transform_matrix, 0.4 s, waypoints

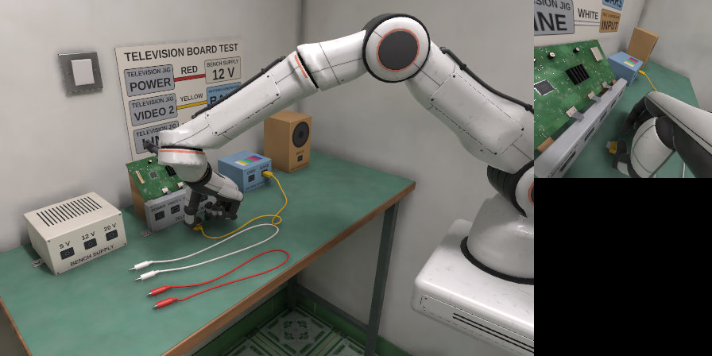R 690 249 10, 26 8 -96, 3 -100 -7, 4, tips 24 48 155, 25 85 157, 9 61 103, -14 57 93, -30 56 83. Base. Camera 45 789 508, 57 -71 -41, -78 -63 0
matrix: 0.965 0.026 0.261 0.690 0.006 -0.997 0.079 0.249 0.262 -0.075 -0.962 0.010; gripper: 0.004; thumb: 0.024 0.048 0.155; index: 0.025 0.085 0.157; middle: 0.009 0.061 0.103; ring: -0.014 0.057 0.093; little: -0.030 0.056 0.083
base: 0.000 0.000 0.000

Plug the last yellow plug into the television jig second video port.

matrix: 0.965 0.030 0.260 0.689 -0.024 -0.980 0.200 0.265 0.261 -0.199 -0.945 0.004; gripper: 0.006; thumb: 0.024 0.046 0.156; index: 0.025 0.084 0.157; middle: 0.008 0.062 0.106; ring: -0.014 0.057 0.094; little: -0.030 0.055 0.085
